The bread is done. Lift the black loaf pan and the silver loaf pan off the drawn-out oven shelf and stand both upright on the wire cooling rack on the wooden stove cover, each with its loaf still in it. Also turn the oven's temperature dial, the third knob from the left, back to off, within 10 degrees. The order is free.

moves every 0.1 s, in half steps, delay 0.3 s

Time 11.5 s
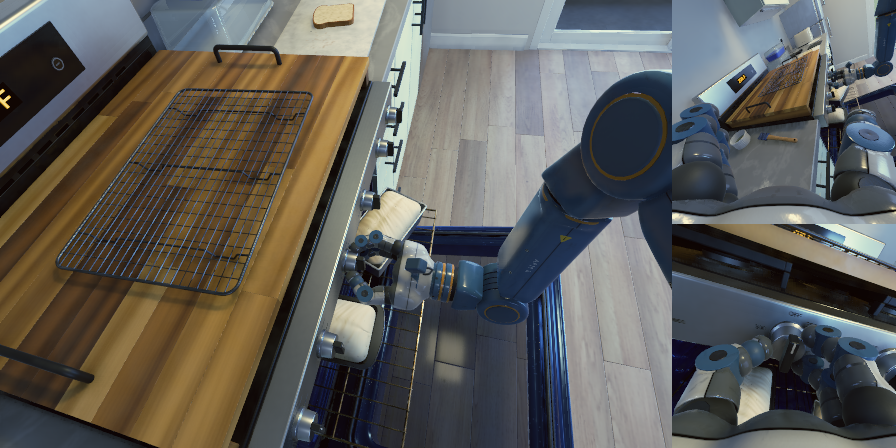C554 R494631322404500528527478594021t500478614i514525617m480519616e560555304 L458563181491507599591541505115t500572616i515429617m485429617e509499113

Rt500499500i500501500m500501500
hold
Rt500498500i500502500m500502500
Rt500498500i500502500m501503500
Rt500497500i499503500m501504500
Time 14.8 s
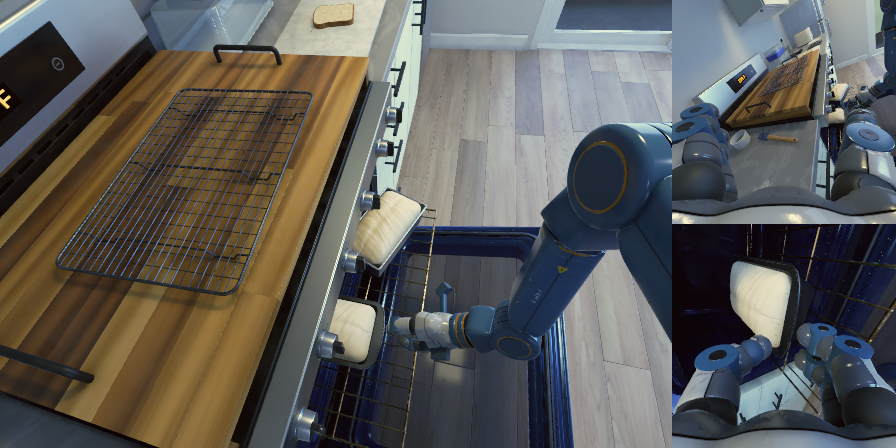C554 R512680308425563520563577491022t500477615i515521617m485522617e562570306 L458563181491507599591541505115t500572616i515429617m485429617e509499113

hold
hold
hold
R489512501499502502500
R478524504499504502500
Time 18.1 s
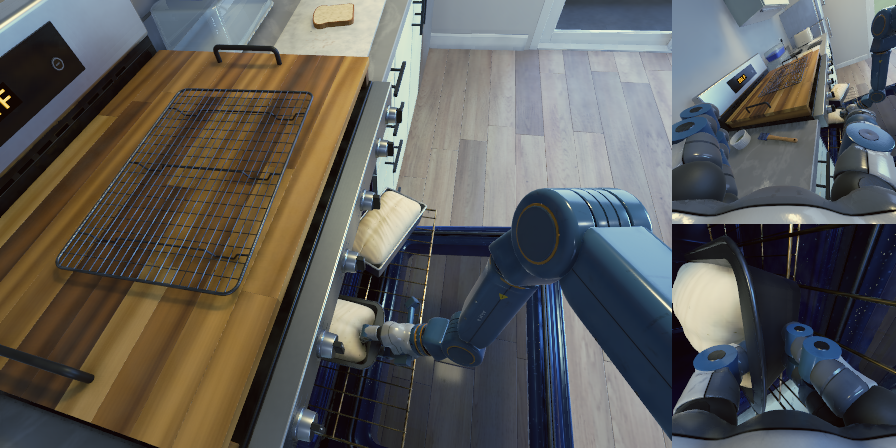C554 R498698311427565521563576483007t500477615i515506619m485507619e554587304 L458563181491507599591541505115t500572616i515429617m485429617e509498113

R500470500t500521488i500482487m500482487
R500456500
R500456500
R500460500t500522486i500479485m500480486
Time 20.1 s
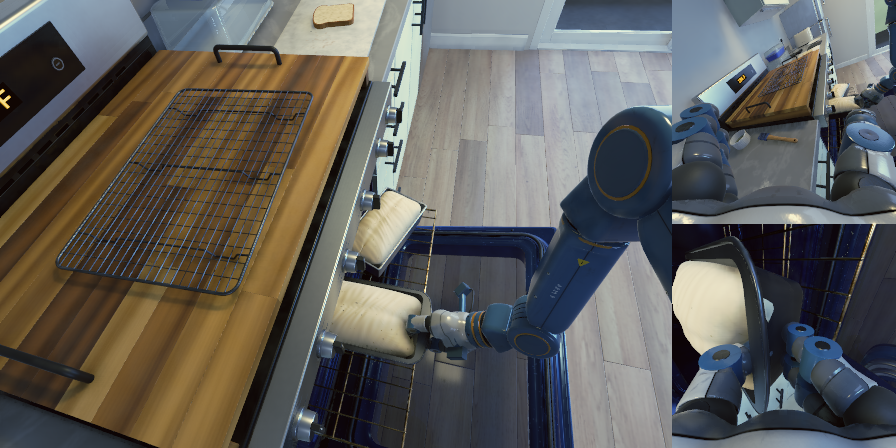C554 R525675307429568520566573482005t500480615i515507619m484506619e570560305 L458563181491507599591541505115t500572616i515429617m485429617e509498113

R578424499e544440474
R573422500e541438469
R571418501502498507500e532438466
R565412501e525438462
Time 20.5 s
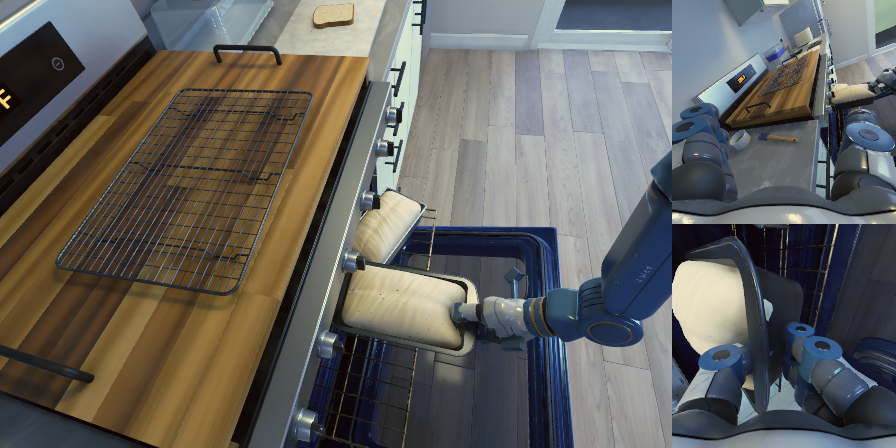C554 R544660307429568519565574482005t500480615i515507619m484506619e580544300 L458563181491507599591541505115t500572616i515429617m485429617e509499113

R556406503502498507500e516434457
R539402504502496507500e507432452
R519396506
R493396508502496507500
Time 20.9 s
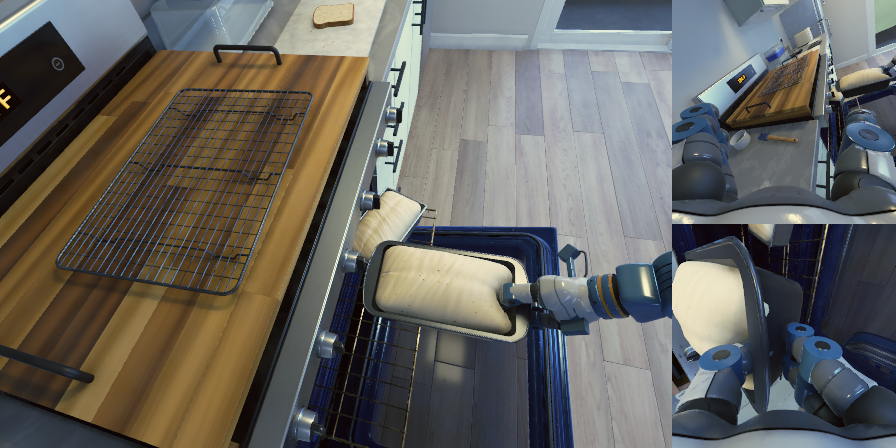C554 R559642307429568519566574483005t500480615i515507619m484506619e584527291 L458563181491507599591542505115t500572616i515429617m485429617e509499113

R470398509501494509500
R450404512
R440412513502498507500
R433416513502498507500
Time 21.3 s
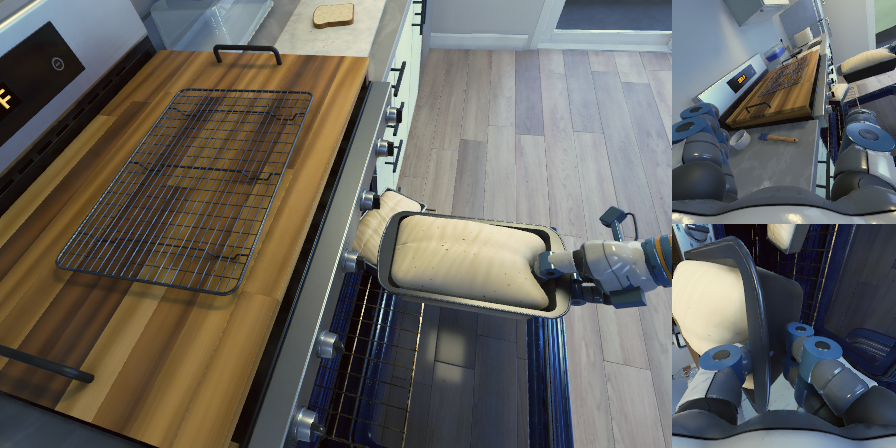C554 R561620308429568517566573485005t500480615i515507619m484506619e580509277 L458563181491507599591541505115t500572616i515429617m485429617e509499113

R431418514
R424424516
R420432515
R412440512
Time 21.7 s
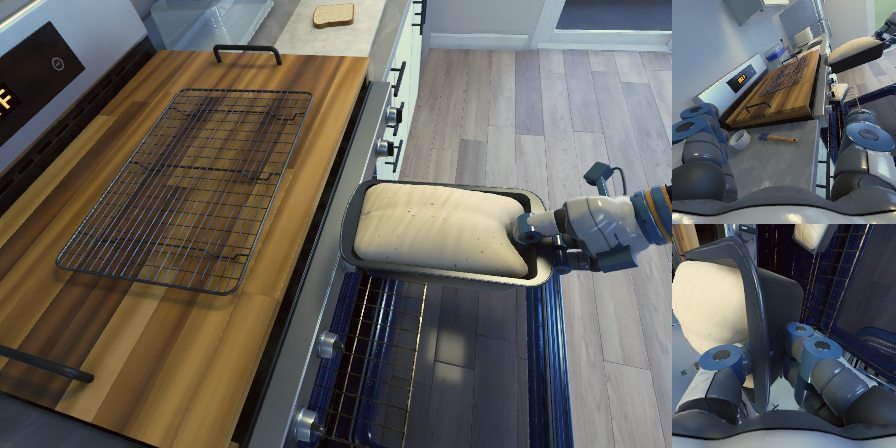C554 R547602311428568515567573486005t500480615i515507619m484506619e575498262 L458563181491507599591541505115t500572616i515429617m485429617e509499113

R407448509501502509500
R405456508
R404462506
R401468503
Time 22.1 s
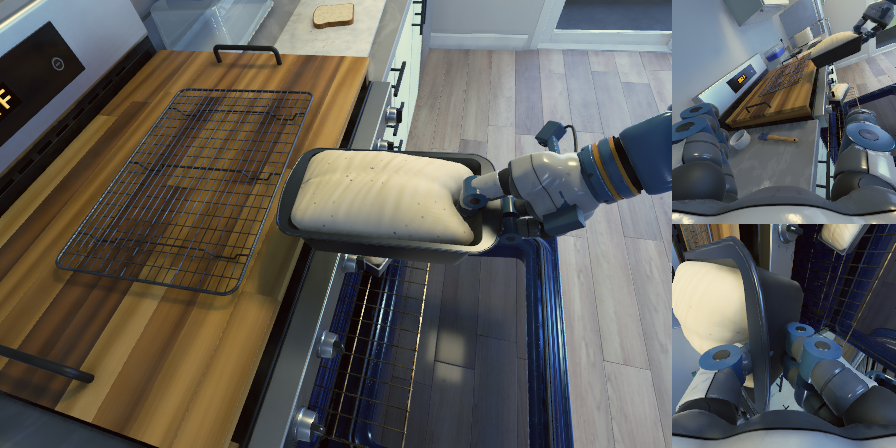C554 R528589315428568515567573486005t500480615i515507619m484506619e572494254 L458563181491507599591541505115t500572616i515429617m485429617e509499113

R399472502502502507500
R399474502
R399476502
R397482501
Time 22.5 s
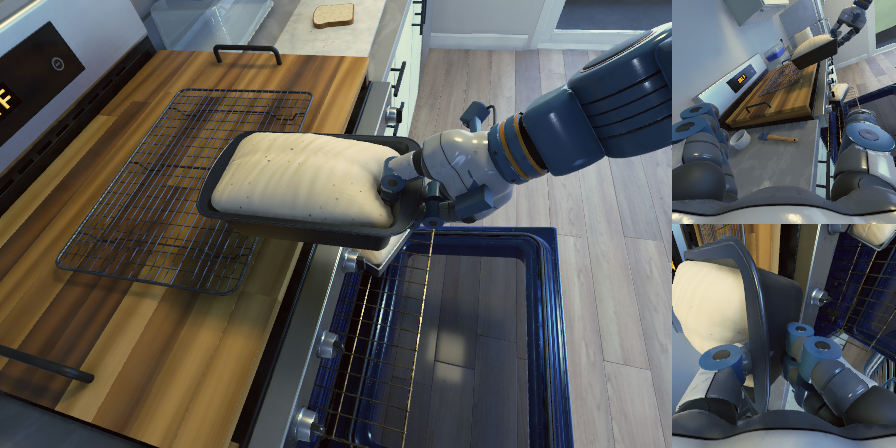C554 R505582316428568516566574485005t500480615i515507619m484506619e570495256 L458563181491507599591541505115t500572616i515429617m485429617e509499113

R397484501
R397488501
R397492501
R403498501
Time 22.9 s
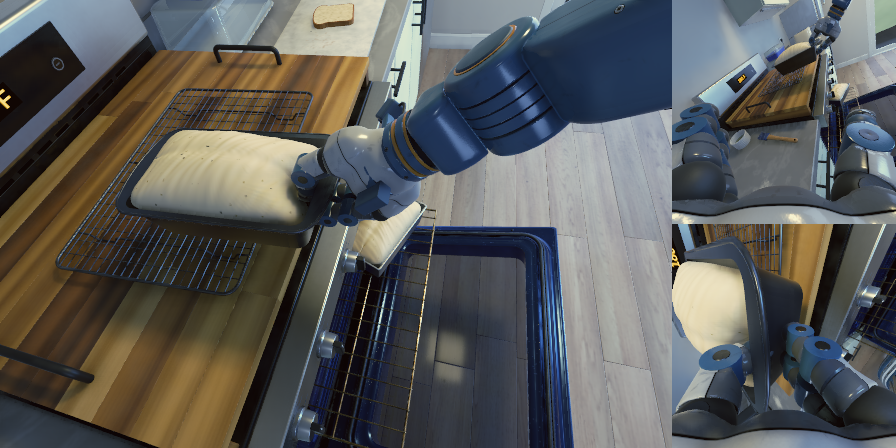C554 R482580317428568516566573485005t500480615i515507619m484506619e564498264 L458563181491507599591541505115t500572616i515429617m485429617e509499113

R413506502
R434518504
R455526505
R477524506
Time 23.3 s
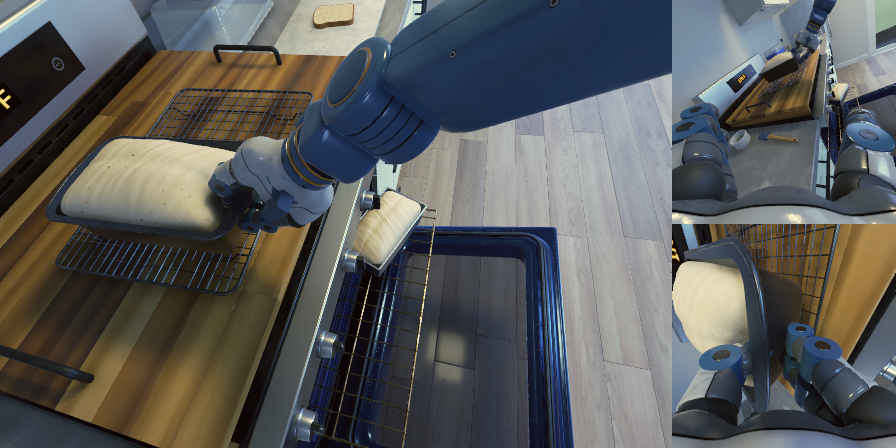C554 R460582317428568516566573485005t500480615i515507619m484506619e551504271 L458563181491507599591541505115t500572616i515429617m485429617e509499113

R491518503
R497514501
R499508502
R499500502501502509500
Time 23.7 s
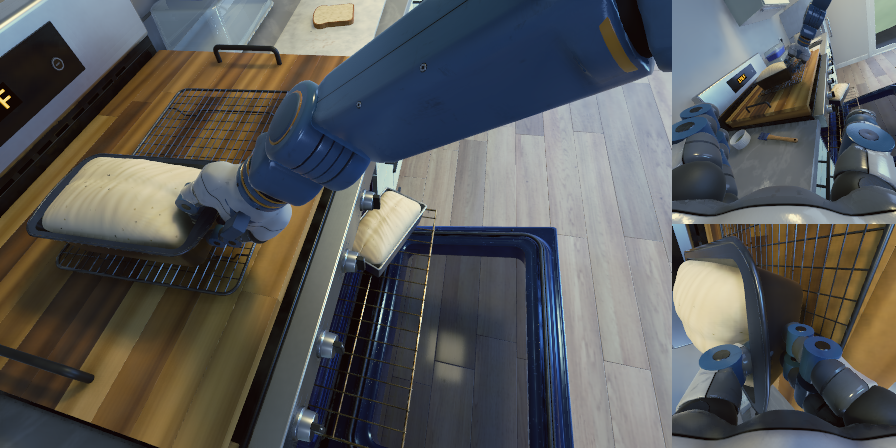C554 R452589317428568516566573485005t500480615i515507619m484506619e546509275 L458563181491507599591541505115t500572616i515429617m485429617e509499113

hold
R497494501502500507500
hold
hold
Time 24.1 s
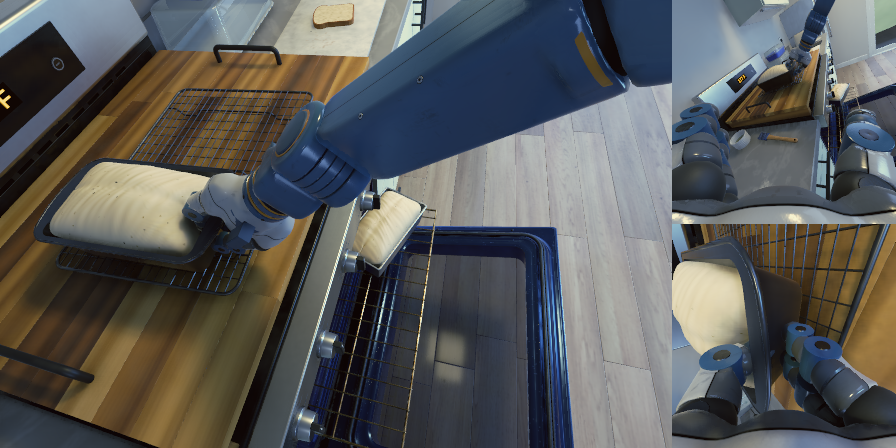C554 R452592317427567517565575485004t500480615i515507619m485506619e547511278 L458563181491507599591541505115t500572616i515429617m485429617e509499113

hold
R503494499501500503500
hold
hold
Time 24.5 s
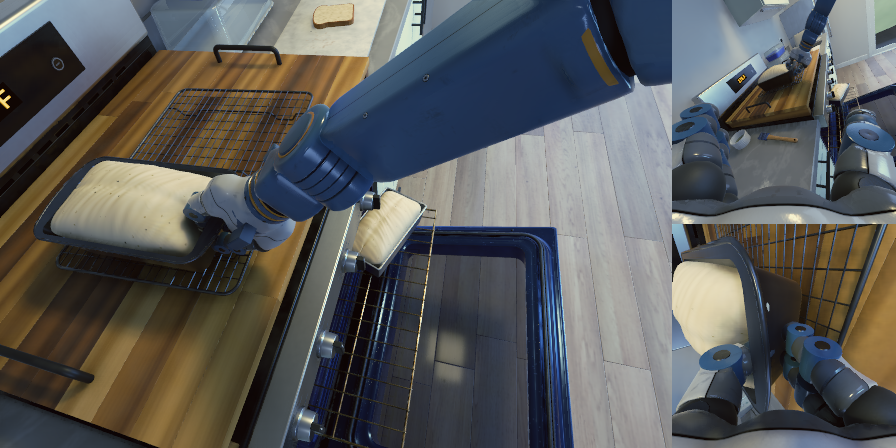C554 R452592317427566517565575485004t500480615i515507619m484506619e548511278 L458563181491507599591541505115t500572616i515429617m485429617e509499113

hold
R496498501499500502500
Rt500517490i500484490m500487492
Rt500507496i500500497m500500497
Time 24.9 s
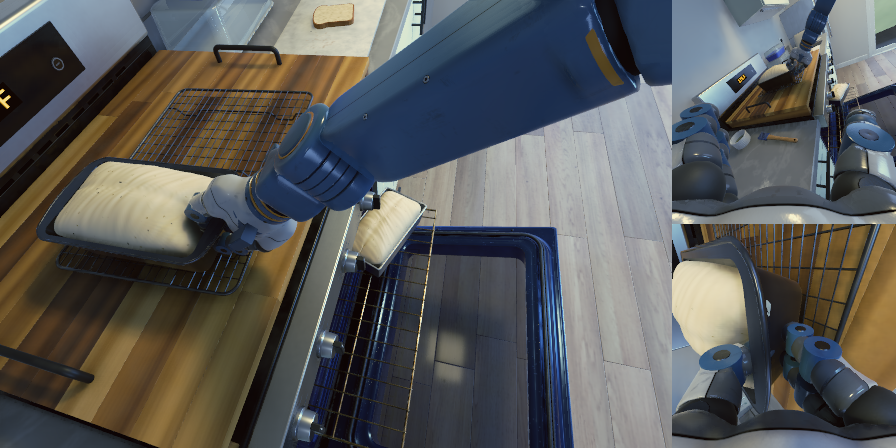C554 R453592317428567518566574485004t500480615i515507619m484506619e547510277 L458563181491507599591541505115t500572616i515429617m485429617e509499113

Rt500498500i500513499m500513499
Rt500496501i500515499m500515499
Rt500496501i500516499m500516499
Rt500496501i500510499m500511499
